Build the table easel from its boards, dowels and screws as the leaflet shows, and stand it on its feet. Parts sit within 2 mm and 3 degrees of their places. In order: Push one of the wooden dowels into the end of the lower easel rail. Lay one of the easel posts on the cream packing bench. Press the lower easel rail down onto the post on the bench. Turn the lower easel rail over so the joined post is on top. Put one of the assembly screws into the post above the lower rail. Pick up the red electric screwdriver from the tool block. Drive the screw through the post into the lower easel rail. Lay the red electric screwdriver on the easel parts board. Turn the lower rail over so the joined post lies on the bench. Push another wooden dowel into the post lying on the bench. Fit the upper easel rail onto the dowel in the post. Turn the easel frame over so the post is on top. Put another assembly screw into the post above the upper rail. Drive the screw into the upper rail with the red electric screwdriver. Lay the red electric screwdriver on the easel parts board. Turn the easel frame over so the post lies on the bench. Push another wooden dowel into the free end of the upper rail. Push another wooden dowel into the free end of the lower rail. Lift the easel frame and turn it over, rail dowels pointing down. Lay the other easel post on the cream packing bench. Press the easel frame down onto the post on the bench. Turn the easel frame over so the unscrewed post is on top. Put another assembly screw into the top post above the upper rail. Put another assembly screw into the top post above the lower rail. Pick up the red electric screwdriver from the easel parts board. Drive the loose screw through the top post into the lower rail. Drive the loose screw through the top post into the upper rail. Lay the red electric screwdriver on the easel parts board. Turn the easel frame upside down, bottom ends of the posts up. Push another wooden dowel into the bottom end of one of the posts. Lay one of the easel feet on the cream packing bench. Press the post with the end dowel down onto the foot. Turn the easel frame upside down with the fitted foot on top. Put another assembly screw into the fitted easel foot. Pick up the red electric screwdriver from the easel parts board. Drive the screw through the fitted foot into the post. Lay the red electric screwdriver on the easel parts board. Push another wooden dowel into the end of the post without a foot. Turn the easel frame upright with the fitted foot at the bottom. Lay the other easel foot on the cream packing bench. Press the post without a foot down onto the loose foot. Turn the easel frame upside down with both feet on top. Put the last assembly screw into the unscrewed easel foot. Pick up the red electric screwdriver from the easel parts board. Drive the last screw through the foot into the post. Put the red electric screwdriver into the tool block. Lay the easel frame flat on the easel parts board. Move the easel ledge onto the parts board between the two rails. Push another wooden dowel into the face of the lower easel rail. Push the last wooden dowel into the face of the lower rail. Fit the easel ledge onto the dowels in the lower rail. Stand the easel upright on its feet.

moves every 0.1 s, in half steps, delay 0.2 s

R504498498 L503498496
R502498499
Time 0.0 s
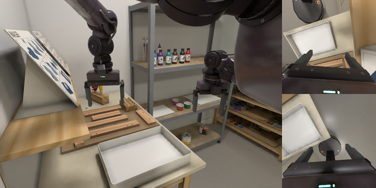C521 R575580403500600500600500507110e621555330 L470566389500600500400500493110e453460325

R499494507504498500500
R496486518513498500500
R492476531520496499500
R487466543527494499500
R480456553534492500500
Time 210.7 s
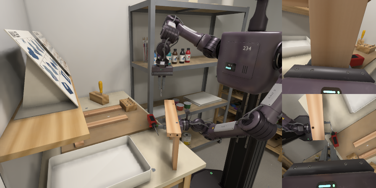C521 R535573455500600501400500507008e554484522 L528623448401501511511500599059e615584379

R542492451500506500500
R528502467499504498500
R514508484
R506510495
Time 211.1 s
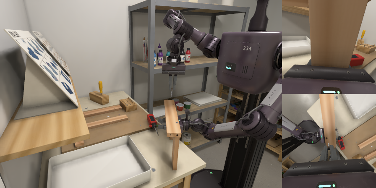C521 R545570443501600501401500513008e552482513 L528623448401501511511500599059e615584380

R504506498
hold
hold
hold
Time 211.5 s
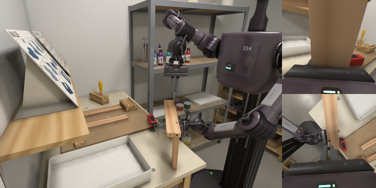C521 R546572442501600501401501513008e552482513 L528623448401501511511500599059e615584379

hold
R500500500
hold
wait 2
R503502496501500502500
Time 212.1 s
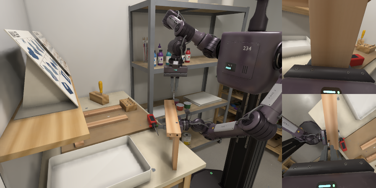C521 R546572442501600501401501513008e552483513 L528623448401501511511500599059e615584379

R503508496
R501518497502500504500
R502526499
R504526498502500504500
R504524498
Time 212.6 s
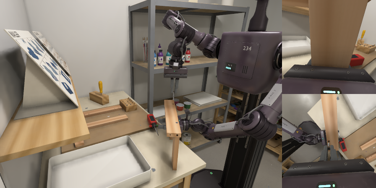C521 R546575442499600502401499513008e550484511 L528623448401501512512500599059e615584379

R504520498
R502516499
R502516499e497502495
R504516498
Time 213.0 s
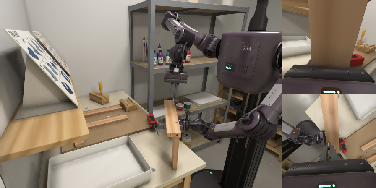C521 R546580441498600502401498513008e549486510 L528623448401501512512500599059e615584379

R504512498
R504508498
R502502499
hold
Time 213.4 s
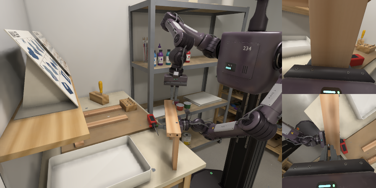C521 R546584441498600502401498513008e548486509 L528623448401501512512500599059e615584379

hold
R504500498500500500514
hold
hold
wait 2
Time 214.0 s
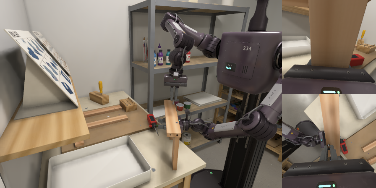C521 R546584441498600502401498513017e548487509 L528623448401501512512500599059e615584379

R502498499
R502494499
R502486499
R502478499498498501500
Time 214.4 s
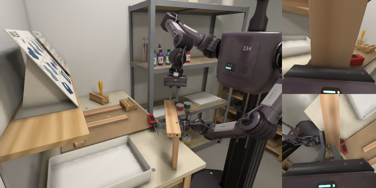C521 R546584441499600502401498513022e548487509 L528623448401501512512500599059e615584379

R501472502498494501500
R499474507496484502540
R495484512490470503540
R492502515486458503540
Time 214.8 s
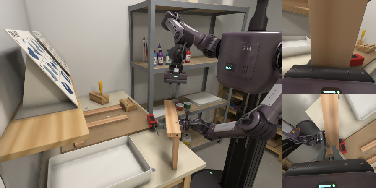C521 R545578442498600500400498507022e550485512 L528623448401501512512500599059e615584379

R490516519485450501540e509518556
R488524520484446504526e510524558
R488526520482444505500
R489528522481444508500e510552567
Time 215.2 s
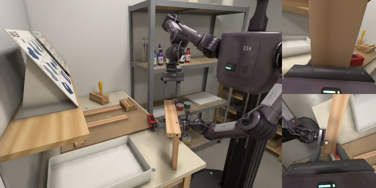C521 R542581446498599487404495472066e552489525 L528623448401501512512500599059e615584379

R489526522481446510500e514558565
R489526522481446512500e517562563
R489526522482446514500e522558559
R489526522481446515500e528554553
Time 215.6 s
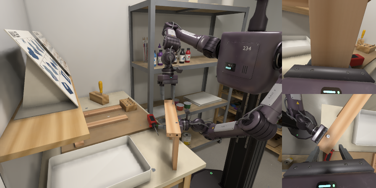C521 R539587451501596473425482437066e555501540 L528623448401501512512500599059e615584379

R489524522480446517500e532554553
R490524523481448519500
R489524522480448522500
R489524522480450522500
